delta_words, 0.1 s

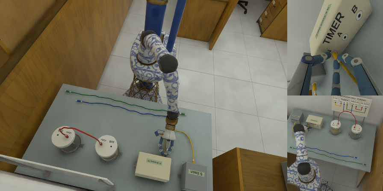R 202 1053 233, -17 49 -85, 9 87 49, 16, tips 0 -21 146, 9 10 147, -10 10 147. Base. Camera 1102, 6 85 52, 100 -7 0

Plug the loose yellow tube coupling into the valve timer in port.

R left 3 near 7 tipnear 1 close 15t500499500i489493495m510492495 B500500500
